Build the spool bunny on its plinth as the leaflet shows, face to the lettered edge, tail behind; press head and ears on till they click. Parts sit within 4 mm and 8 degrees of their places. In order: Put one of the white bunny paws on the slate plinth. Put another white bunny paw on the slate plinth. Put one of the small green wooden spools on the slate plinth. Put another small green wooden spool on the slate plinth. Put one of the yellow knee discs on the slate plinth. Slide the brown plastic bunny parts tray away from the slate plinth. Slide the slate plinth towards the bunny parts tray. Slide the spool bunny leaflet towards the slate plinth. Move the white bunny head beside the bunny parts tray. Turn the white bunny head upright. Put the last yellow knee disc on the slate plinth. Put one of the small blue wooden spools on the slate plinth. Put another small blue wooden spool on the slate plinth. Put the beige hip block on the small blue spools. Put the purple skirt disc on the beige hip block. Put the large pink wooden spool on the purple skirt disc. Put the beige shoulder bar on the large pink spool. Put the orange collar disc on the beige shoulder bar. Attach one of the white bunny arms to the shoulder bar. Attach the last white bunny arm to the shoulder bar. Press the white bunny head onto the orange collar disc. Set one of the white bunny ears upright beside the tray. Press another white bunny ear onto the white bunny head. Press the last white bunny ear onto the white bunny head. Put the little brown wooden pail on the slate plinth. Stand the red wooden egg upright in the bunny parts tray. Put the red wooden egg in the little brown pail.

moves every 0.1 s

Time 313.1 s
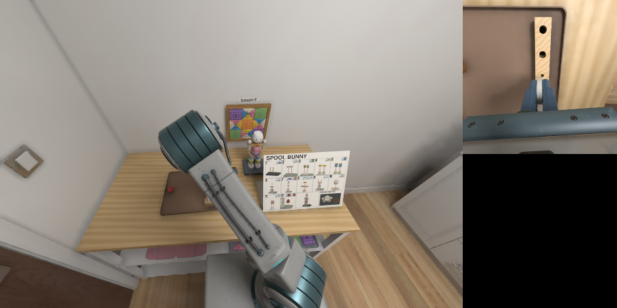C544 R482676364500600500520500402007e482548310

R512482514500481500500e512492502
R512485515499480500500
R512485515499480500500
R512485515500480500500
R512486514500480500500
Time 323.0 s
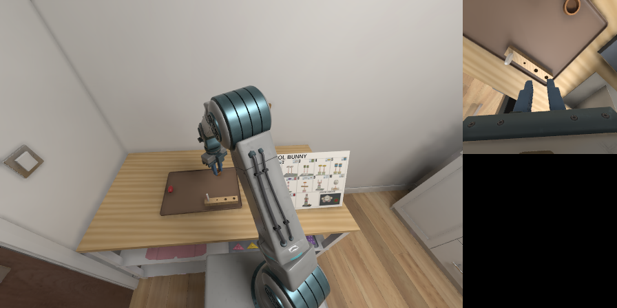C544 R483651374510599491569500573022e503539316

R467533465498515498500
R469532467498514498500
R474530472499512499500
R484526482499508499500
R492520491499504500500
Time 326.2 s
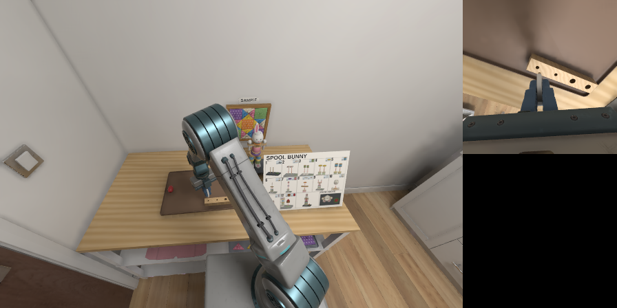C544 R471674361510598486582500558007e490548319

R528460526500489500500
R533462531500486500500
R534462533500486500500
R534463533500486500500
R534463533500485500500
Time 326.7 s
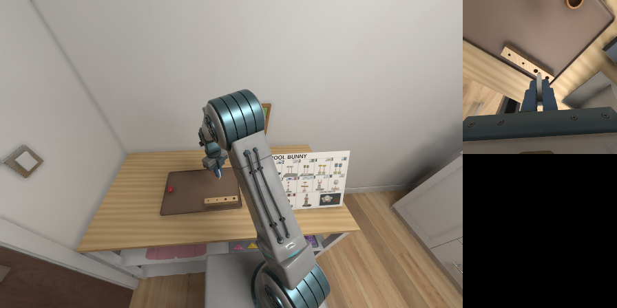C544 R487653377513599489566500575007e503541319

R534464532500485500500
R534463533500485500500
R534463533500486500500
R534463533500486500500
R533463533500486500500
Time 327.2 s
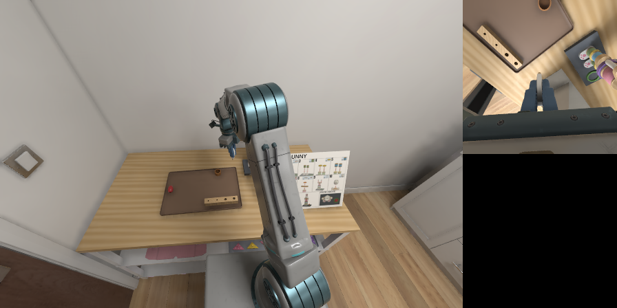C544 R504634393515599492545500589007e513539321

R534463533500485500500
R534463533500485500500
R534464533500485500500
R534464533500486500500
R534464533500486500500
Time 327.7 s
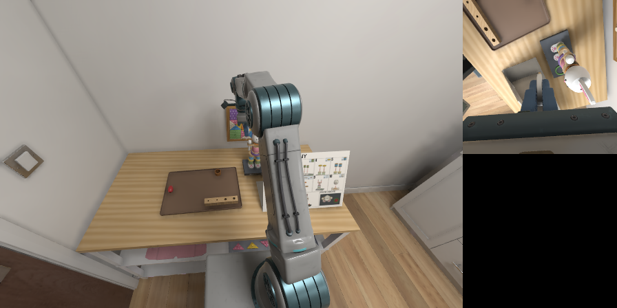C544 R521615409516599496521500598007e522541327

R534463533500485500500
R533465532500485500500
R532474531500486500500
R529486529501488500500
R519502519501492500500
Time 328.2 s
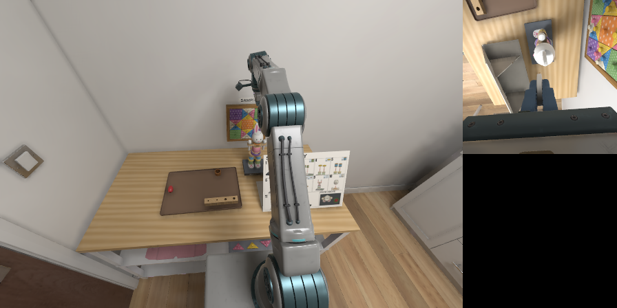C544 R536601423517599500498501600007e530550338

R508512509
R501513502
R500509500500499500500
hold
R500501500500500500500
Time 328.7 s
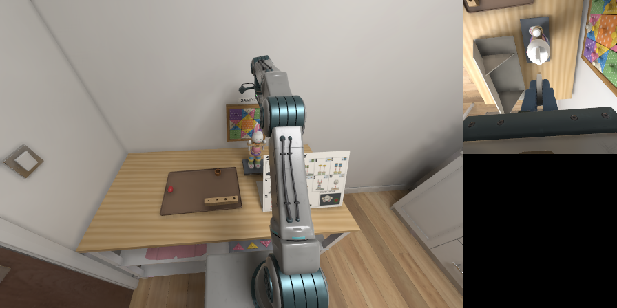C544 R539605427517599501493500600007e531552339

hold
R500500500
hold
R501504499
R501511499
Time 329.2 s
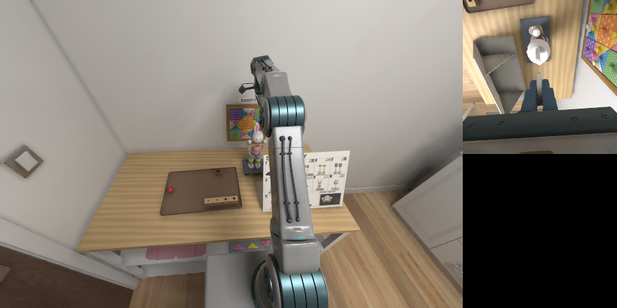C544 R539605427517599501493500600007e531552339

R500518499500499500500
R500520500e495500500
R500520500e495500500
R500519500
R500518499
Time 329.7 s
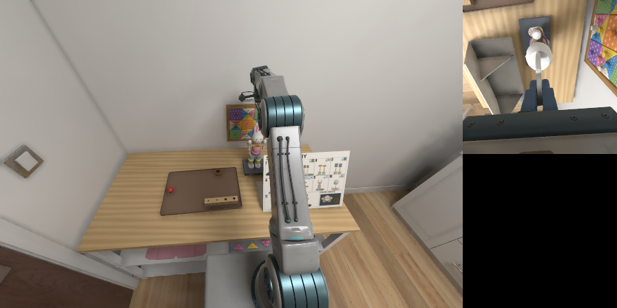C544 R540615427517599501492500600007e530552339

R500517499
R500515500
R500511500
R500509500
R500507500
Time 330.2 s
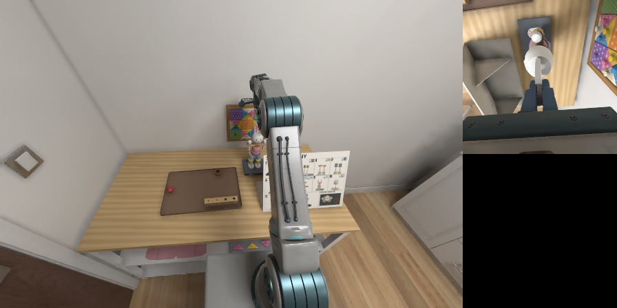C544 R540622427517599501492500600007e529553340

R500507500
R500507500
R500508499
R499509499
R499510500
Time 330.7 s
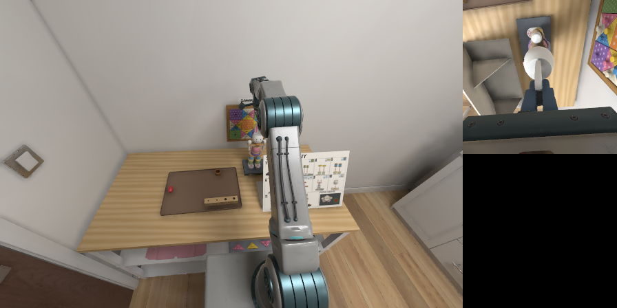C544 R540623427517598502492499600007e529553340

R499510500
hold
hold
R498504500
R498499500
R499491500
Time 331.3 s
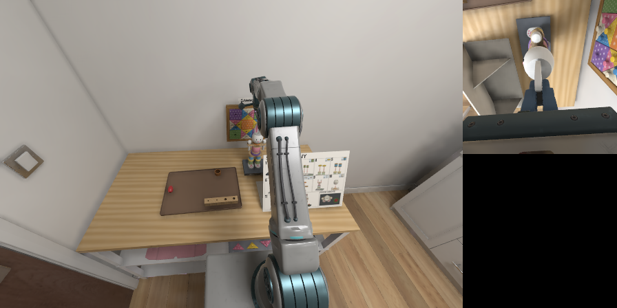C544 R540624427518598502492499600007e529553340

R499482500
R500472500500500500500
R499470500
R498470500500500499500
R498472500
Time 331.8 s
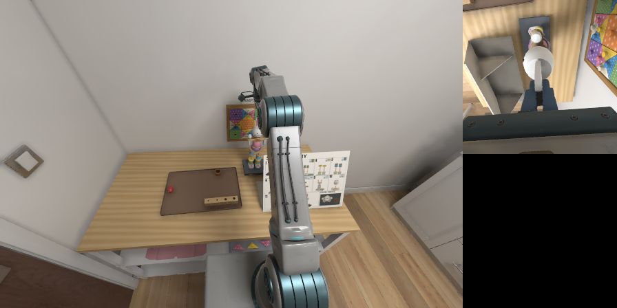C544 R539614427518598501492500600007e529552339

R499477500500500499500
R499485500500500499500
R500491500
R499495500
R500497500
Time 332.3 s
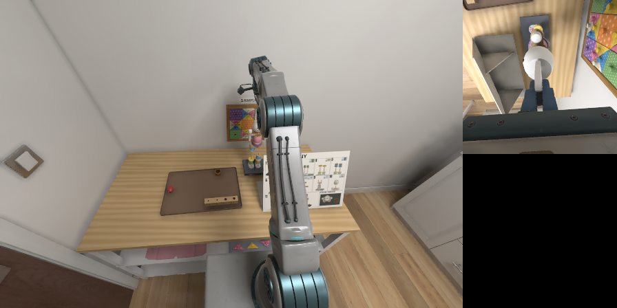C544 R539605427519598502492500600007e529552339

hold
hold
hold
R500502500
R501505500
R501507500
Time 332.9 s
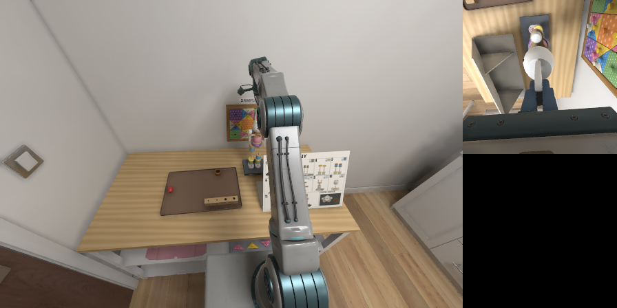C544 R539606427519598501492500600007e529552339

R501507500
R500507500
R500507500
R500507501
R501506501
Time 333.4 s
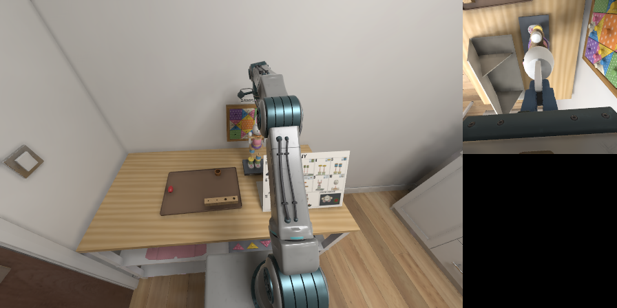C544 R539610428519598502492500600007e529552339

hold
hold
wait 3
R499501500
R499502500
R499503500
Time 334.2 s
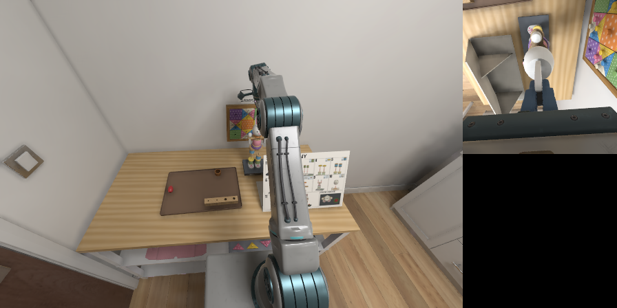C544 R539611428519598502492500600007e529553340

R500503500
R500504499
R500505500
R500506500
hold
hold
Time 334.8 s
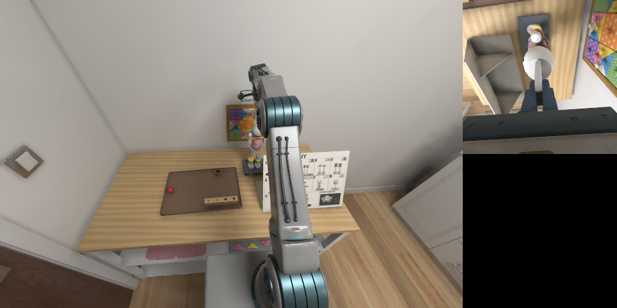C544 R539612428520598502492499600007e529552340

hold
R499504500
R499502500
R499500500
R499498499
hold
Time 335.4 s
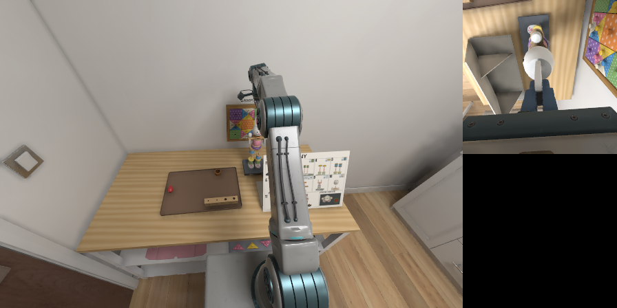C544 R539611428520598502492500600007e529552339

R500497498
hold
hold
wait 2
R501500500
R501501500
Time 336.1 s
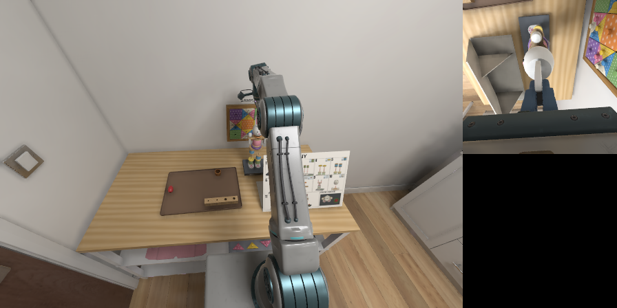C544 R539611427519598502492500600007e529552339

hold
R500501499
R500501499
R500502500
R500501500
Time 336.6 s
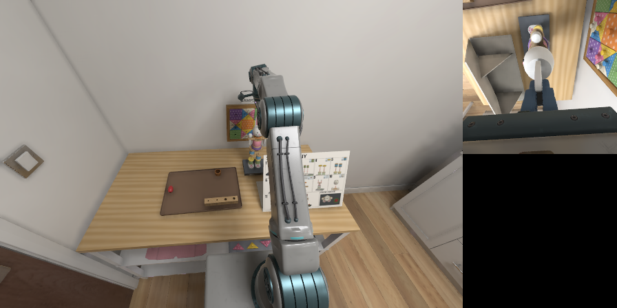C544 R539612427519598502492500600007e529552339

R500501500
hold
hold
R500502500
R500505499
R500507499
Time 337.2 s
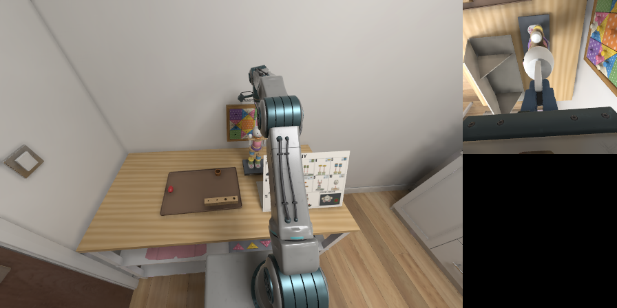C544 R539614427519598501492500600007e529552339

R500507500
R500508500
R500508500
R500507499
R500506499
